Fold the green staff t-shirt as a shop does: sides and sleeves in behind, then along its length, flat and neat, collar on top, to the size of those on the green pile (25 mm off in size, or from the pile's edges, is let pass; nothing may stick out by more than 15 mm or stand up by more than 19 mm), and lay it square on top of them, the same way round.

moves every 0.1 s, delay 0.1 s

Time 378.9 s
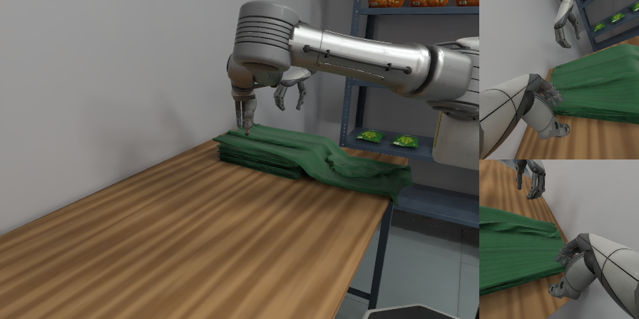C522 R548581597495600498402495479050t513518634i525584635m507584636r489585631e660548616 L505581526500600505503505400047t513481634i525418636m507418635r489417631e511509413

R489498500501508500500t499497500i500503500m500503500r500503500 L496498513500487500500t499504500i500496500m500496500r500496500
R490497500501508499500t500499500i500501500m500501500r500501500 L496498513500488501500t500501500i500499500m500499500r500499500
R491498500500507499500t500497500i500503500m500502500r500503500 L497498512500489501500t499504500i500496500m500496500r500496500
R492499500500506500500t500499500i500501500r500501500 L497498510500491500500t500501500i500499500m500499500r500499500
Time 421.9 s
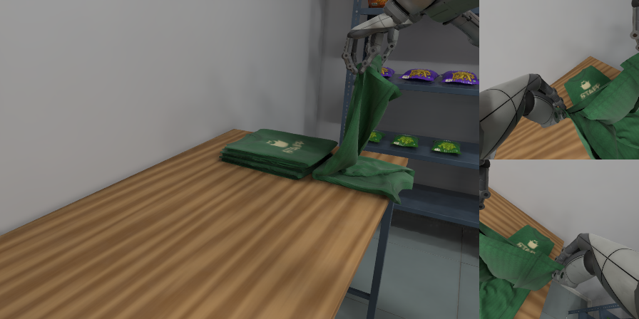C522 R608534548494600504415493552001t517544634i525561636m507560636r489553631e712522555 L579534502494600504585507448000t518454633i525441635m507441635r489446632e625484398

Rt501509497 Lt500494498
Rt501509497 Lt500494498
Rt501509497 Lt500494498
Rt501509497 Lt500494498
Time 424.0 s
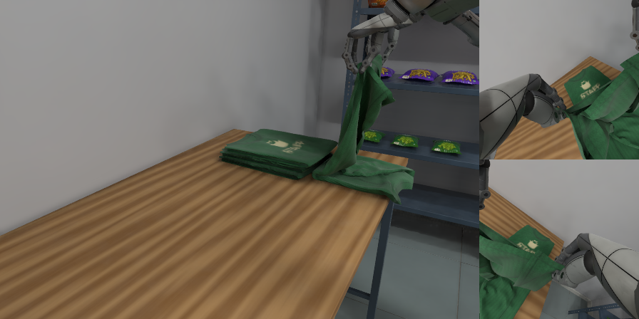C522 R609533548494600504415493552001t517544634i525561636m507560636r489553631e713522555 L580533502494600504585507448000t518454633i525441635m507441635r489446632e625483397

Rt501509497 Lt500494498
Rt501509497 Lt500494498
Rt501509497 Lt500494498
Rt501509497 Lt500494498
Rt501509497 Lt500494498
Rt501509497 Lt500494498
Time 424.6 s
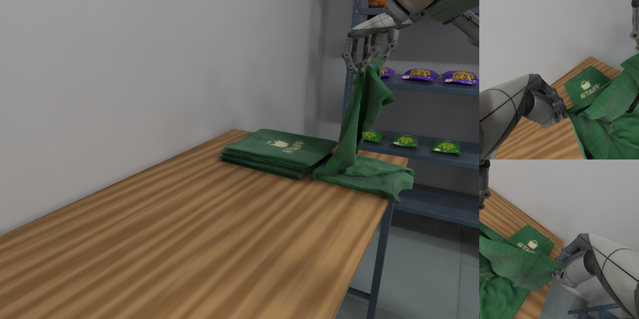C522 R609533548494600504415493552001t517544634i525561636m507560636r489553631e713522555 L580533502494600504585507448000t518454633i525441635m507441635r489446632e625483397

Rt501509497 Lt500494498
Rt501509497 L501499499t500494498
R500498501t501509497 L501498501500498500500t500494498
R499498502501500501500t501509497 L500497503501496501500t500494498
R498498504t501509497 L499496506501495502500t500494498
R498498506501500502500t501509497 L499495508501494502500t500494498
R496496507501500502500t501509497 L498494510501492502500t500494498
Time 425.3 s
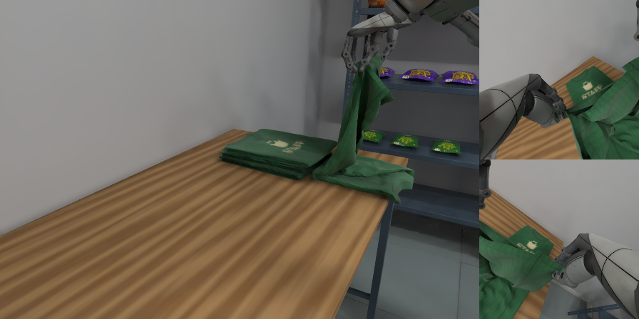C522 R608533549493600505415492552001t517544634i525561636m507560636r489553631e712522555 L579533503493600504588509452000t518454633i525441635m507441635r489446632e625483400

R496496508501500503500t501509497 L498494511501492503500t500494498
R494496508502500503500t501509497 L497494512501492503500t500494498
R494497508502500502500t501509497 L496494511501492503500t500494498
R493497507502500502500t501509497 L495494510501493503500t500494498
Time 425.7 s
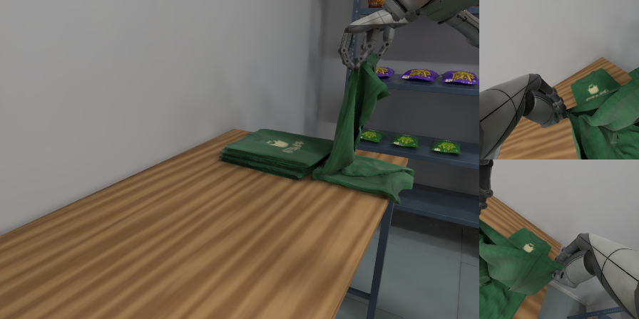C522 R606532553490599506415488552001t517544634i525561636m507560636r489553631e712522555 L578531508489599505592512463000t518454633i525441635m507441635r489446632e628483407

R492497507502500503500t501509497 L494494509501493503500t500494498
R492497508502500503500t501509497 L494495509501493503500t500494498
R492497508501500503500t501509497 L493495509501494503500t500494498
R491497509501500503500t501509497 L492495509501494504500t500494498
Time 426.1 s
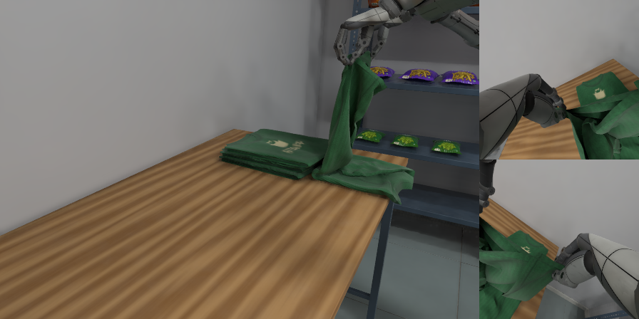C522 R602531557487599508416484551001t517544634i525561636m507560636r489553631e711522554 L575529513485599504595515473000t518454633i525441635m507441635r489446632e631484415

R490497509502500503500t501509497 L492496509501494504500t500494498
R490497508502500503500t501509497i499493498m499495498 L492496509501494503500t500494498
R489498508502500503500t501509497i499494498 L491496508501495503500t500494498
R488498509502500503500t501509497 L490496508501495504500t500494498i499505499
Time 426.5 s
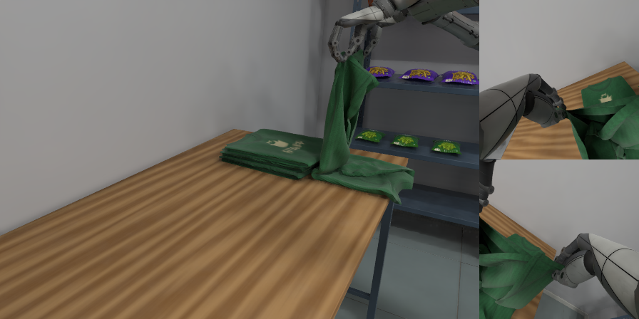C522 R597530561483598510416480551000t517544634i525561636m507560636r489553631e709522552 L571527517481598504596520481000t518454633i525441635m507441635r489446632e634487424

R488497509502500503500t501509497 L490496508500496504500t500494498
R489497508502500503500t501512496i498493497 L491497508500496503500t500493497m500503499
R491497506502500503500t501514495i498491497m500494497 L492497506500497503500t501491497i499506498
R494497504t501509497i499494498m500496498 L494498503501498503500t501489496i499507497m500504499
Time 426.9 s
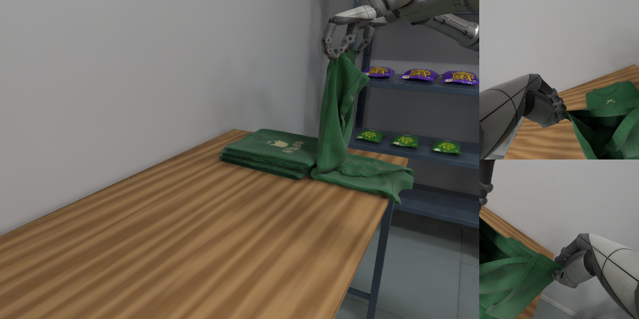C522 R592530566480597512417476550000t517544634i525561636m506560636r489553631e706522550 L566526522477597503596523487000t518454633i524441635m507441635r489446632e638492433

R496498502t501508498 L497498500t500494498i500504498m500502499
R498498499t501508498 Lt500494498
Rt501509497 Lt500494498
Rt501509497 Lt500494498
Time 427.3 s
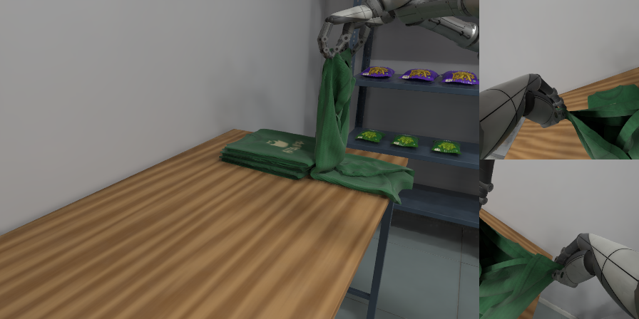C522 R590530568478597513417475550000t517544634i525561636m506560636r489553631e704522549 L564526523474597503596526489000t518454633i525441635m507441635r489446632e640494436

Rt501509497 Lt500494498
Rt501508497 Lt500494498
Rt501508497 Lt500494498
Rt501508497 L501499497500499500500t500494498
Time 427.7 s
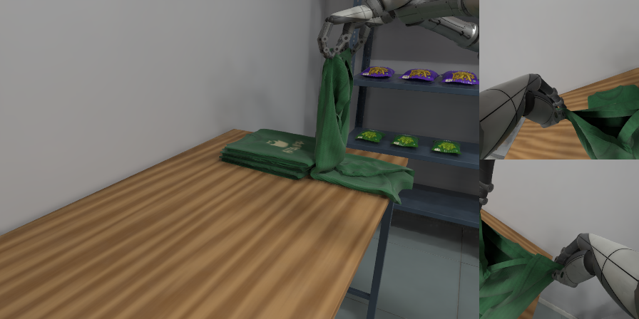C522 R590530568478597513417474550000t517544634i525561636m506560636r489553631e704522549 L564525523474597503596526489000t518454633i525441635m507441635r489446632e640494436

Rt501509497 L501499496t500494498
Rt501509497 Lt500494498
Rt501509497 Lt500494498
Rt501509497 Lt500494498
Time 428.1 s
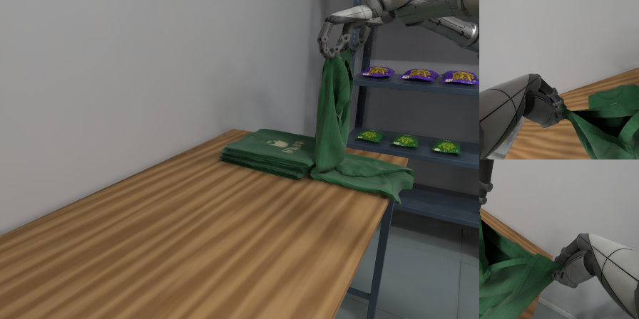C522 R590530568478597513417474550000t517544634i525561636m506560636r489553631e704522549 L564526523474597503596526490000t518454633i525441635m507441635r489446632e640494436

Rt501509497 Lt500494498
Rt501509497 Lt500494498
Rt501509497 Lt500494498
Rt501509497 Lt500494498
Rt501509497 Lt500494498
Rt501509497 Lt500494498
Rt501509497 Lt500494498 B503500500
Rt501509497 Lt500494498 B510501500
Rt501509497 Lt500494498 B520501500
Rt501509497 Lt500494498 B528501500
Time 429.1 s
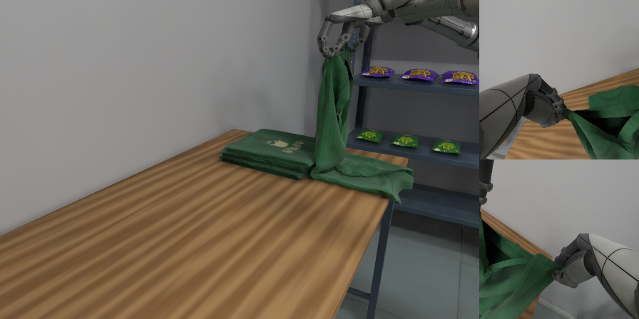C522 R589529568478597513417474550000t517544634i525561636m506560636r489553631e703522549 L563525523474596503596526490000t518454633i525441635m507441635r489446632e638494437

Rt501509497 Lt500494498 B535502500
Rt501509497 Lt500494498 B540503499
Rt501509497 L502498497t500494498 B544502499
Rt501509497 Lt500494498 B544502500
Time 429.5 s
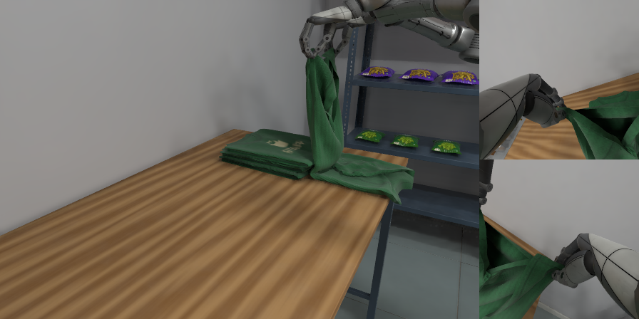C522 R576530575478597513417475550000t517544634i525561636m506560636r489553631e691522556 L550526530474597503596526490000t518454633i525441635m507441635r489446632e626494444

Rt501509497 Lt500494498 B544502500
Rt501509497 Lt500494498 B542503499
Rt501509497 Lt500494498 B538502499
Rt501509497 Lt500494498 B531502500
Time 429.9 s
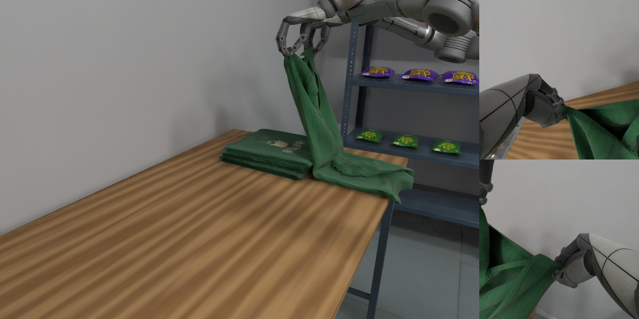C522 R560530584478597513417474550000t517544634i525561636m506560636r489553631e675522565 L534526539474597503596526490000t518454633i525441635m507441635r489446632e610494452

Rt501509497 Lt500494498 B523501500
Rt501509497 Lt500494498 B515501500
Rt501509497 Lt500494498
Rt501509497 Lt500494498
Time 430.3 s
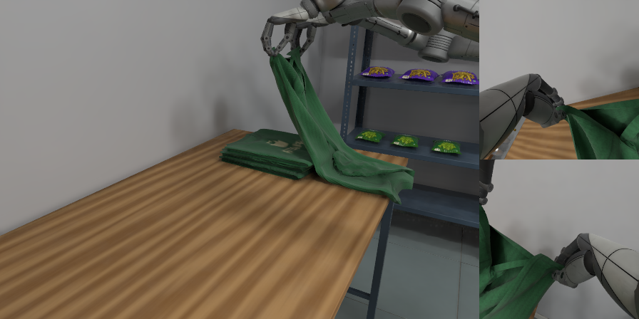C522 R551530589478597513417475550000t517544634i525561636m506560636r489553631e666522570 L525526544474597503596526490000t518454633i525441635m507441635r489446632e601493457

Rt501509497 Lt500494498
Rt501509497 Lt500494498
Rt501509497 Lt500494498
Rt501509497 Lt500494498
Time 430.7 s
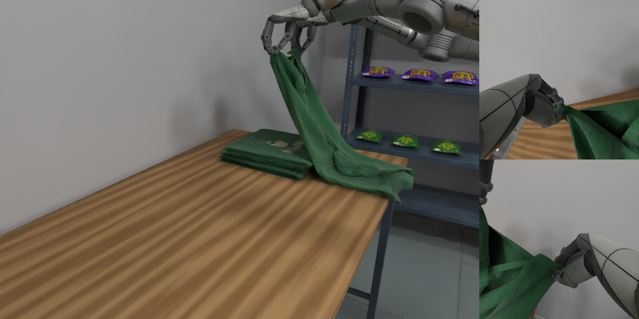C522 R551529589478597513418474550000t517544634i525561636m506560636r489553631e666522570 L525525544474597503596526490000t518454633i525441635m507441635r489446632e601494457

Rt501509497 Lt500494498
Rt501509497 Lt500494498
Rt501509497 Lt500494498
Rt501509497 Lt500494498
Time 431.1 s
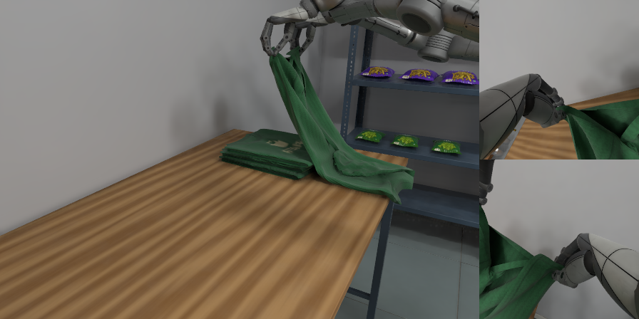C522 R551530589478597513417474550000t517544634i525561636m506560636r489553631e666522570 L525526544474597503596526490000t518454633i525441635m507441635r489446632e601494457

Rt501509497 Lt500494498
Rt501509497 Lt500494498
Rt501509497 Lt500494498
Rt501509497 Lt500494498
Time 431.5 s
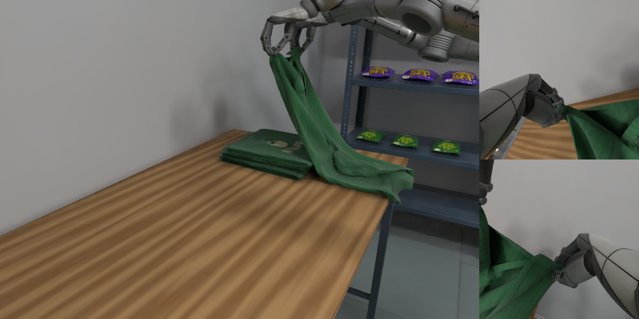C522 R551530589478597513417474550000t517544634i525561636m506560636r489553631e666522570 L525526544474597503596526490000t518454633i525441635m507441635r489446632e601494457

Rt501509497 Lt500494498
Rt501509497 Lt500494498
Rt501509497 Lt500494498
Rt501509497 Lt500494498
Rt501509497 L502499497t500494498
R502498497t501509497 Lt500494498 B501500500
R503498497t501509497 L503499496t500494498 B502500500
R504499497t501509497 L504499495t500494498 B503500500
R504499496t501509497 L505500495t500494498 B504500500
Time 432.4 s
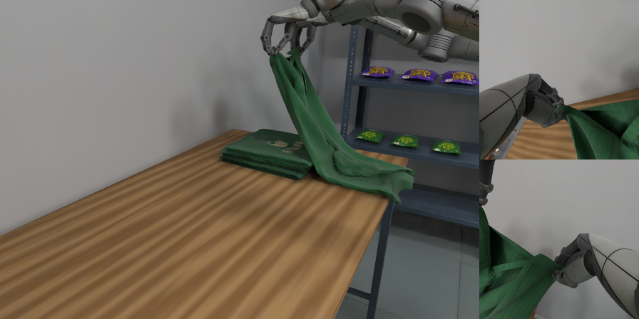C522 R551529589478597513417474550000t517544634i525561636m506560636r489553631e666522570 L525526544474597503596526490000t518454633i525441635m507441635r489446632e600494457

R505499495t501509497 L505499495t500494498 B505500500
R506499495t501509497 L506499494t500494498 B506500500
R507499495t501509497 L507499493t500494498 B507500500
R507498494t501509497 L507499493t500494498 B508499500
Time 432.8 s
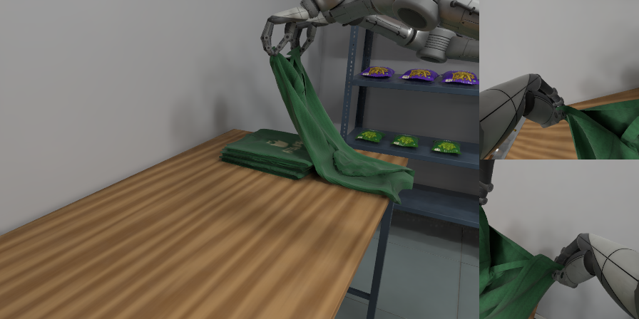C522 R551530589478597513418474550000t517544634i525561636m506560636r489553631e666523572 L525526544474596503596526490000t518454633i525441635m507441635r489446632e597492455

R507499494t501509497 L508499493t500494498 B509499500
R509499494t501509497 L509499493t500494498 B510500500
R510499493t501509497 L510499492t500494498 B511500500
R510498492t501509497 L510499491t500494498 B512500500
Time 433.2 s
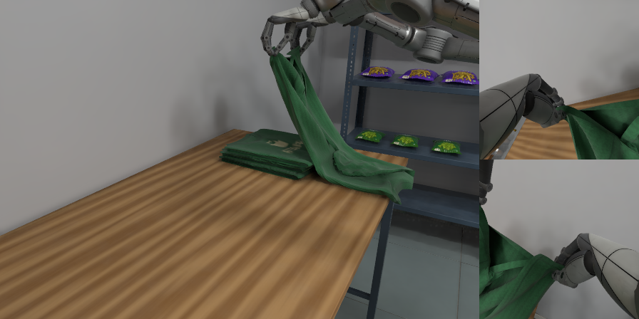C522 R551530589478597513418474550000t517544634i525561636m506560636r489553631e665524576 L525526544474596503596526490000t518454633i525441635m507441635r489446632e592489453

R510498491t501509497 L511499491t500494498 B512500500
R511499491t501509497 L512499492t500494498 B513500500
R512499491t501509497 L512499491t500494498 B513499500
R513499492t501510497 L512499491t500493498i499505499m500503499e499494493 B514499500
